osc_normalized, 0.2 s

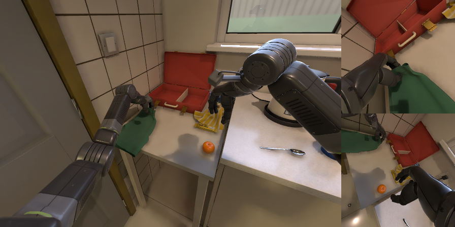R 548 31 1053, 0 0 -100, 82 57 0, 46, tips 15 17 124, 24 77 125, 6 78 125, -10 40 66, -21 39 60. L 714 409 879, 10 0 -99, -99 8 -10, 2, tips 16 -41 122, 23 -58 125, 6 -57 124, -10 -43 56, -22 -42 51. Base. Head 21 29. Camera 136 34 1330, 76 32 -57, 36 -93 -4

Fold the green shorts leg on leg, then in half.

[0.002, 0.004, -0.001, 0.000, 0.000, 0.000, 0.05, 0.000, 0.000, 0.000, 0.000, 0.000, 0.000, 0.000, 0.000, 0.000, 0.000, 0.000, 0.000, 0.000, 0.000, 0.000, 0.000, 0.002, -0.004, -0.013, 0.000, -0.001, 1.00, 0.000, 0.000, 0.000, 0.000, 0.000, 0.000, 0.000, 0.000, 0.000, 0.000, 0.000, 0.000, 0.000, 0.000, 0.000, 0.206, -0.016, 0.001, 0.000, 0.000]
